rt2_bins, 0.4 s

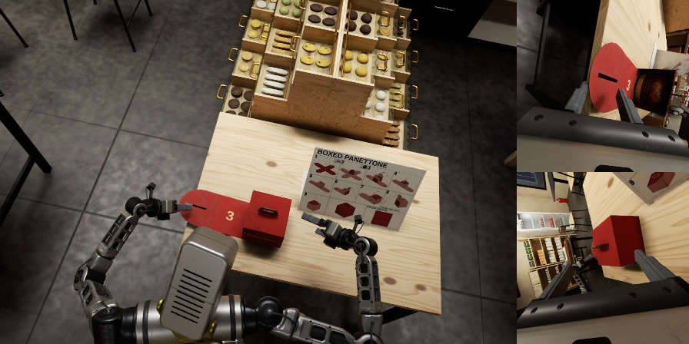R 342 -415 230, 59 61 -53, -18 -54 -82, 110. L 503 37 43, 20 -74 -64, -22 -67 71, 51. Base. Camera -117 -75 1539, 45 -12 -88, -9 -99 8

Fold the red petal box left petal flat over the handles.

0 128 128 128 128 128 128 0 121 107 193 128 128 128 137 128 128 128
